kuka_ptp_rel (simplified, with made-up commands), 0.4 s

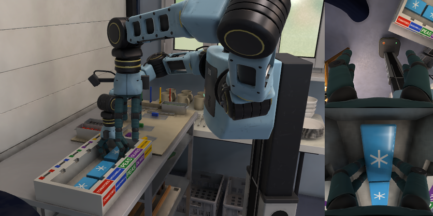R joints 79 48 -103 98 -98 71 72, 455 -209 37, -5 1 -100, -94 35 5, 52, tips 19 -34 131, 19 35 131, -19 35 131, -19 -34 131. L joints -11 131 33 127 -48 79 -41, 347 221 338, 0 0 -100, 0 -100 0, 112, tips 19 66 131, 19 -66 131, -19 -66 131, -19 66 131. Torso joints 786. Base. Camera 279 931 619, -2 -95 -32, -100 1 1

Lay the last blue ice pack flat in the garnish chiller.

R: PTP_REL {A1 -0.68, A2 -0.52, A3 -0.17, A4 -0.83, A5 -0.32, A6 -0.63, A7 -0.14}
R: GRIP(37.2)
L: PTP_REL {A1 -0.19, A2 0.13, A3 0.04, A4 -0.17, A5 0.01, A6 -0.05, A7 -0.08}
